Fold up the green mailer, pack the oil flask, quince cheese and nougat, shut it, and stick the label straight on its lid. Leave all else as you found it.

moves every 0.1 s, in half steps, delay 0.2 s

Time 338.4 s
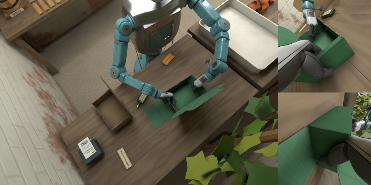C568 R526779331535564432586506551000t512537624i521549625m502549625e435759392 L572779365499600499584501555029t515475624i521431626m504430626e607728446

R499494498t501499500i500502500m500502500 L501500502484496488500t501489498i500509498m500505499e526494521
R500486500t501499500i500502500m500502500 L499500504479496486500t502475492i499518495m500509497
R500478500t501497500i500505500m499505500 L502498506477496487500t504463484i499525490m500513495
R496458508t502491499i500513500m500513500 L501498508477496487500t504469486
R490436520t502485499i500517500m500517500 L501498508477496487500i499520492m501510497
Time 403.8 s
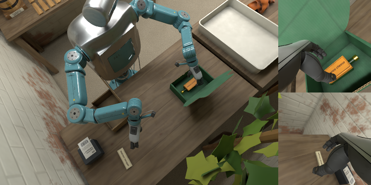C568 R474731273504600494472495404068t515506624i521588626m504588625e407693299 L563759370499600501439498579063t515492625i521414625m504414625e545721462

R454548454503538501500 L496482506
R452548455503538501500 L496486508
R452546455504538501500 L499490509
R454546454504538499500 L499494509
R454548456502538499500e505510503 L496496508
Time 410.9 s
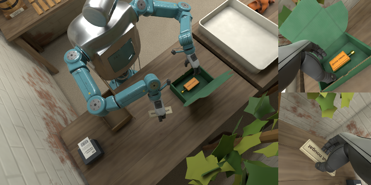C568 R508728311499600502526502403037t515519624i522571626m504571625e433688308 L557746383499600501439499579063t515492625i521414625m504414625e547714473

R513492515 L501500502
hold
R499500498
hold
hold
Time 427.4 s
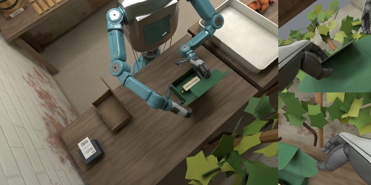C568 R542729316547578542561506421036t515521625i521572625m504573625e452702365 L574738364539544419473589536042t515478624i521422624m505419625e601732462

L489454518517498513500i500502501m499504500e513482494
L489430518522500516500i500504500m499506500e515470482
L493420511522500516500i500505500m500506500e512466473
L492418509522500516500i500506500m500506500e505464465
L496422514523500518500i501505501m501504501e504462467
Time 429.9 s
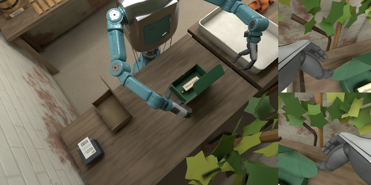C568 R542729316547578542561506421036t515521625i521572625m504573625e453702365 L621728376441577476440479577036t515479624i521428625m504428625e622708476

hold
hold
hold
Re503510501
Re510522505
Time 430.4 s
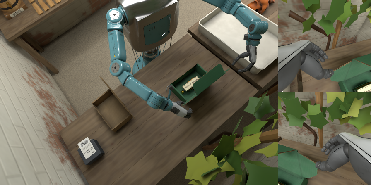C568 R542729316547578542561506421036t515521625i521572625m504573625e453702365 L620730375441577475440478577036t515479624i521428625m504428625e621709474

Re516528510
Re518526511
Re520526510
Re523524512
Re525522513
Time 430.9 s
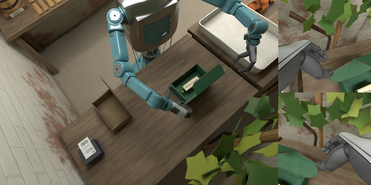C568 R542729316547578542561506421036t515521625i521572625m504573625e455707366 L620730375441577475440478577036t515479624i521428625m504428625e621710474

Re525518513
hold
hold
R500500500
hold
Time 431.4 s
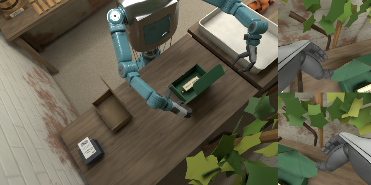C568 R542729316547578542561506421036t515521625i521572625m504573625e461712369 L620730375441577475440478577036t515479624i521428625m504428625e621709474

hold
R492502515491500492500t500506500i500497500m500496500 L489498512491502492500t500498500i500504500m500504500
R487506532483500487500t500507500i500496500m500495500 L478498522483502487500t500497500i500505500m500505500
R496516533488500489500i500496500m500495500 L473510513486502490500i500505500
R514526523t500506500i500496500m500495500 L473526496t500497500i500506500m500505500
R523534513t500505500i500496500m500495500 L479534486t500497500i500505500m500505500
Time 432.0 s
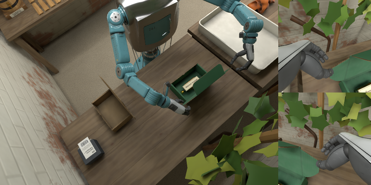C568 R540730320552578536561496421028t515526625i521569625m504569625e456718371 L618730377446578470439488578030t515477624i521432626m504432625e621711480

R521530512t500505500i500496500m500495500 L481530487500500500500t500497500i500506500m500505500
R514520510t500505500i500496500m500495500 L485520492t500497500i500506500m500505500
R509514508t500505500i500496500m500495500 L490512495t499496500i500506500m500505500
R506510504t500505500i500496500m500495500 L494510496i500506500m500505500
R505506503t500505500i500496500m500495500 L495508497t500496500i500506500m500505500
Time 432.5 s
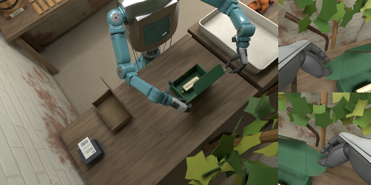C568 R545737323552577536561495421014t515533625i521563625m504562625e456724374 L613736375446578469439489579019t516473624i521440626m504438625e620715480

Rt500505500i500495500m500495500 Lt500496500i500506500m500505500
R501500502498502501500t500505500i500495500m500495500 L498500501500498500500t500496500i500506499m500505500
R497500505499512503500t500505500i500495500m500495500 L497500503501488497500t500496500i500502499m500505500
R494500508499522503500t500501500i500495500m500495500 L494498506503478497500t500496500m500504500
R492498513497530505500t500509496i500496498m500498498 L489496510504470494500t500496500
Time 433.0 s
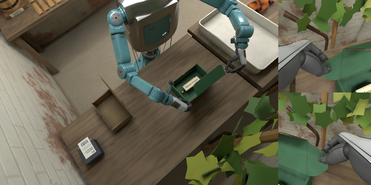C568 R546738324553578534559495420001t515539625i521557626m504554626e456725374 L612738374447578469438489578006t515468624i521448626m505446625e620716480

R493498517496534506500t502523489i499487494m500493495 L487496513506466492500t500496500
R494498519494536508500t504536481i499481490m501489493 L483496514506464492500t500495500i500499500
R492496521494536508500t505537479i499478488m501486492 L481494513508464493500t500494498i500504499m500504498
R493494523494534508500m501485492 L478494511510466492500t502481492i499513494m500509495e496498474
R495494525494532508500t506535481 L478494509510470492500t504469484i498521489m501515491
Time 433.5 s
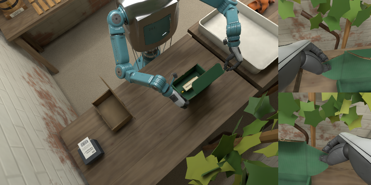C568 R544737327556582515534494406000t514543624i519554625m504555626e452731378 L609737377462583459418490556001t515463625i521447625m504447626e619716481

R498494526497530509500i500479489 L475492508508472493500t506466482i498521488m501517490
R500494527497526509500 L473492507508476493500
R505496528496520508500 L472492503509482495500
R506496525497514505500 L470494499505488496500i498521489
R506498519 L479496499504494499500i498522488
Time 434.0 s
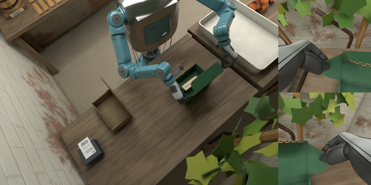C568 R542736333551586496507491401000t514543624i521555625m501554626e455734381 L605736380480589458405493531000t514460623i520449624m504448626e617717473

R506498511501500502500t505533481i498476487
hold
hold
hold
hold
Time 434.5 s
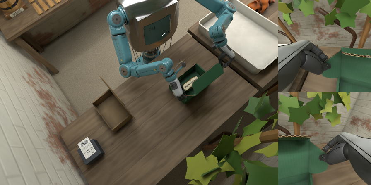C568 R542735335549587493502491400000t516544624i520556625m501552625e458735382 L602735380483590459404494526000t516461623i522448625m504450625e615717469

Rt502528486i500480491m504489494 Lt503473487i498519490m501511494
Rt501511496i500492497m502496498 Lt501489496i499508497m500504498
Rt500499500i501500500m499500500 Lt500501500i500499500m499500500
Rt500499500i501501500m498501500 Lt500501500m497499500
Rt500498500i500502500m499502500 Lt500501500i500498500m499498500
Rt500498499m499502499 Lt500502499i500498499m500498499
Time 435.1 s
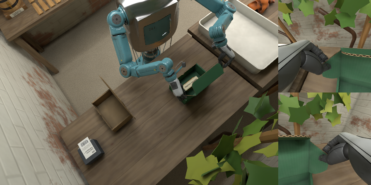C568 R542736335549587493502491400000t516542624i520558625m502554625e458735382 L602735380483590459404494526000t516462624i521447625m505449626e615717468

Rt500494500i500504500m499505499 Lt500505500i500495500m500494499
Rt500488500i501510500m500511499 Lt500511500i500489500m500488498
Rt500483501i501516500m501515499 L500500500500500500500t500515501i500484501m499479499
Rt500481500i501519500m503521498 Lt500518501i500482501m499475498
Ri501512500m503519498 L500500500t500511500i500487500m499485500
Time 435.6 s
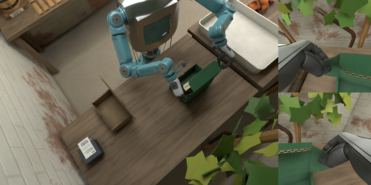C568 R543736336549587494503491400015t515534624i520565625m500563625e458735382 L601735380482590459404493527015t516469624i521439625m505438625e615717468

Ri501505500m504511500 Lt500506500m500496501
Ri500498500m502500501
Rm500494502 Lm500503501
Ri500498500 L498500501
R497500505 L486498502m500501500
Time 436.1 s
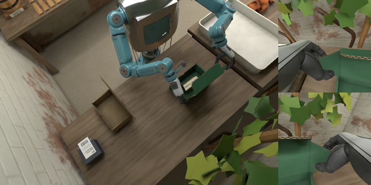C568 R543735336549587494503491400047t515518624i521578625m505581624e458735382 L601735380482590459404493527045t515483624i521423625m504422625e615717468

R494500513500498500500m500498500 L474498504500498500500
R494500521501492497500 L470498505498502501500
R500498525503488495500 L472498503495510504500
R504498526502484493500 L473498500493516504500
R508498525504478492500m500498500 L475498500491522505500
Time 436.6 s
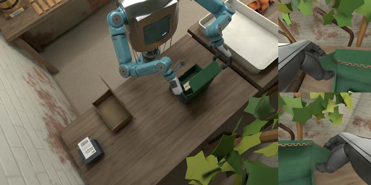C568 R542735339550586496507491401045t515517624i521577625m504578625e457736383 L596735381482589459404493528045t515483624i521423625m504422625e614718467

R509502520506474492500 L476498497492526507500m500502499
R511502520505470490500 L479498494490530509500
R509500514505466490500 L484500495490532509500
R506500511506464492500m501499500 L488502495490534509500m501502500
R493502498506464494500 L502502506492536509500e519486546
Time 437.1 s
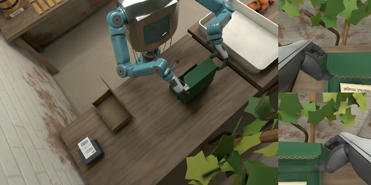C568 R544735345556582511529493404045t515517624i521577625m504577625e452737384 L589734380466584458414491550045t515483624i521423625m504423625e616719472

R480502485506464494500 L518502517492536509500
R474500479503470489500 L526502523489530506500
R474502477501478485500m499501500 L528502520487520504500
R474504477501482485500 L529502518485516505500
R476504472501484485500 L533504517485516505500m499499500
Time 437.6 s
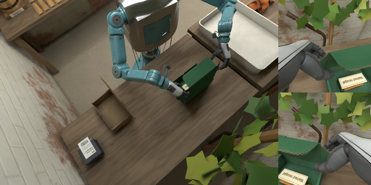C568 R541735344556577531556493417044t515517624i521577625m505576625e445735381 L592735383449578464433491574045t515483624i521423625m505424625e620717485

R486504452501478489500 L551504502490522503500
R496502430501474496500 L569502486496526501500
R503500444499482498500 L554500485499518503500
L521500493499508503500
hold
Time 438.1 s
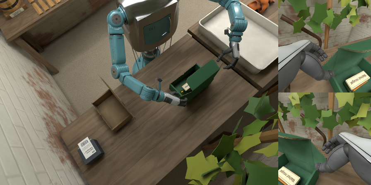C568 R537736331555571543570488429045t515517624i521577625m504577625e445730377 L604735384440573467448496586045t515483624i521423625m504423625e622713493

L498498501499500498500
hold
hold
hold
L499498503
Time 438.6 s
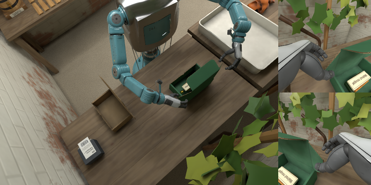C568 R537736331555571543571488430045t515517624i521577625m504577625e447729376 L605735383439573468450496587045t515483624i521423625m504423625e622713492

hold
hold
hold
R500500500505506503500t500504500i500495500m500495500 L498502501501492504500t500495500i500504500m500505500
R501500502510514505500 L498504501502486506500
R501502504513516506500t500504500i500495500m500495500 L496504501504484505500i500504500
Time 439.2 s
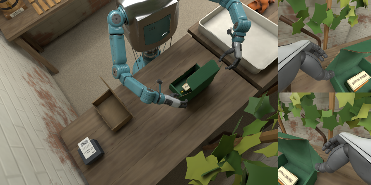C568 R537736331555571543571488430045t515517624i521577625m504577625e447729376 L605734384440573468450496586045t515483624i521423625m504423625e622713492

R503502503513518506500t500503500i500495500m500495500 L496502501504482505500t500496500i500504500m500505500
R503502503513518506500t500503500i500495500m500495500 L497504499504482507500i500504500m500505500
R501500504513518506500t500503500i500495500m500495500 L497504499504482507500t499497500i500504500
R501500504513516506500t500503500i500495500m500495500 L496504499502482508500t499496500i500504500m500505500
R501502502511516507500t499503500i500495500m500495500 L496502501502482506500i500504500m500505500
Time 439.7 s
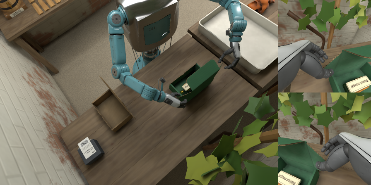C568 R538736331558570543560500420033t516522624i521569625m504569625e446730377 L605735384441571461438491578032t516477624i521429625m504431625e622714493

R503502503511518507500t499503500i500495500m500495500 L496502501504484505500t500496500i500504500
R503502503513518506500t500504500i500495500m500495500 L496504501504484507500t500496500i500504500m500505500
R503500503513516506500t500504500i500495500m500495500 L496504499504482507500t500496500i500504500m500505500
R501500504513516506500t500504500i500495500m500495500 L497504499504484505500t500496500i500504500
R501500502508510504500t500504500i500494500m500494500 L500502500501490504500t500496500i500504500m500505500
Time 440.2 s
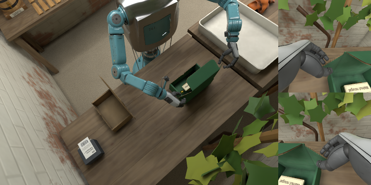C568 R538737332560569541546512412021t515526624i521562625m504562625e446730377 L604736383443569454427484567021t515473624i521435625m504437625e621715494

R501500502503506501500t500504500i500494500m500494500 L498500501500494500500t500496500i500504500m500505500
R500500506499512503500t500504500i500494500m500494500 L495500504503488497500t500496500i500504500m500505500
R497500511498520507500t500504500i500494499m500495499 L489500506505480496500t500496500i500504500m500505500
R497500516497526509500t500504500m500500499 L484498507507472496500t500496500i500504500m500505500
R497500518497530509500t500504500 L482498508510470497500t500496500i500505500m500501500
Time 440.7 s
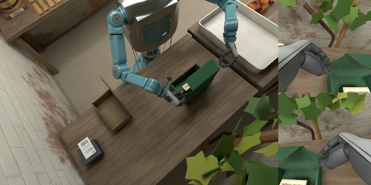C568 R539737333562568538535519408007t515532624i521554626m504554626e447730377 L603737383448569449420482557009t515467624i521441625m504445625e621717493

R498498520499530511500t500505499i500497499m500497499 L481498506511468496500t500501500i500505500
R499498521500530513500t502518493i499488495m501490496e511502501 L478498505511468494500t500501500i500505500
R501496523498530513500t504530485i498480489m501485493 L476498504513470496500t501492498i499503499m501505498e489508447
R503496522498528513500t505534482i497478487m501485491 L478496503514472498500t502477491i499511494m501510495
R505496522500524513500i497479488m502484492 L477496501514474498500t504466483i498518489m501514493
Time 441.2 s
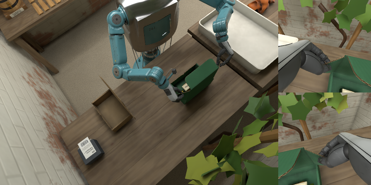C568 R538737337563575520508519402000t515536624i522549625m504553626e447733379 L599737385466575443407481531003t515465625i521447626m504445626e618720485

R506498523502522512500 L477498499514476498500t505465482i498521488m501516492
R507498523504518511500i498478488m500485492 L476498497512482498500
R509500520503512510500 L476500497508488499500t506468483i498520489
R507500515502506506500 L484500497506494500500t506467482
hold
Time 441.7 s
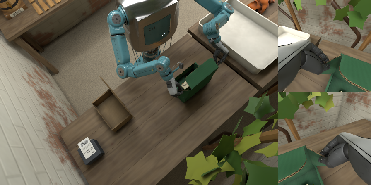C568 R538736341557582506483519403000t514538623i521549624m503551626e455732379 L595736386481582446402482507000t514460624i521449624m501447626e614722471

L495502497
L496502499501502502500
Rt504525489i498482491m500490495 Lt504474488i499516492m504511494
R506500506503496503500t501509497i500494497m500497498 L492500496503500503500t501491497i500506498m501503499
R509500510506494504500t500499500i500501500m500501500 L490500495506500504500t500501500i499500500m499500500
R511500515505494503500t500499500m501502500 L481498494t499501500i499499500m497499500
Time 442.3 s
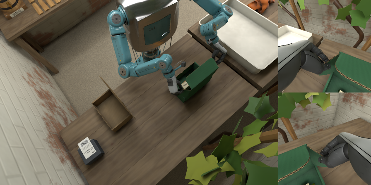C568 R538736343556583503479518404000t515537623i521549625m504550625e457732379 L593736386483583447402482503000t515461624i521449624m502448625e612722468

R514500523502494499500t500499500i499501500m500502500 L475500495499506503500t499502499i499499499m499498499
R518500528501494497500t500498500i499501500m500503500 L471500495t500502499i500499499m499497499
R518500528501492497500t500495499i500506499m501507500 L471502495498506501500t500505500i500496499m499493500
R517500526501492497500t499489500i500514499m501514500 L470500493498506501500t500512500i501490499m500487500
R515500527501494497500t499483500i500521498m500518500 L471502495498508501500t500519500i501483499m502484500
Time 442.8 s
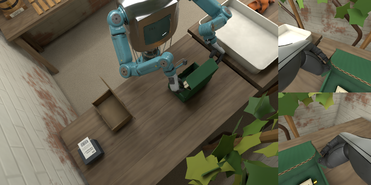C568 R540735347555583507481520404005t515534624i521554626m504553625e459732380 L589735385481583448402480503004t515464624i520443625m501446625e611723464

R515500527501492496500t500481500i500525497m500519500 L473502496496510501500t500518500i501479499m502483500
R512502523501490496500t500490500i501521497 L476502497496510501500t500510500i501482498m502488500
R507502516501490496500t500498500i501514498 L483500499496510501500t500503501i500488499m502493500
R499502509500488494500 L490500503494512502500i500495500
R482502495501480489500i501501501m499499500 L507502516490520503500i500501501e528496554
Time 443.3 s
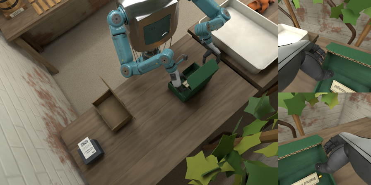C568 R544735354557581510488521403049t515514624i520582623m505575625e460733381 L583735384478581446402480509047t515483624i521417624m502426625e609724463

R468502485499472485500i501497502 L520504529487528504500i500504501m501501500e541490588
R468500485498472486500i500491503 L520502529489528499500i500506501
R475500489496476487500i499490502 L515500520494524494500i500507501
R480502490494480489500i499491501e450502502 L513498515497520490500i500507501
R480502490494480489500i500492501 L511500515497520490500i500507501
